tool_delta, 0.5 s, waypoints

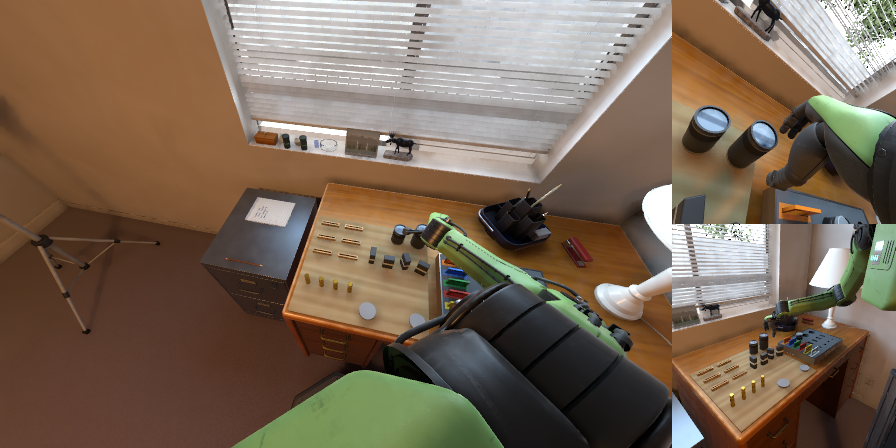R 335 685 489, 19 98 11, 42 -18 89, 62, tips 14 8 124, 23 85 126, 6 85 125, -10 41 66. Base. Head -28 52. Camera 812, 0 79 62, 100 0 0

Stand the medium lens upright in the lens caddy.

R607510507522499503501t500500500i500500500m500500500r500500499 B500500500 E501500
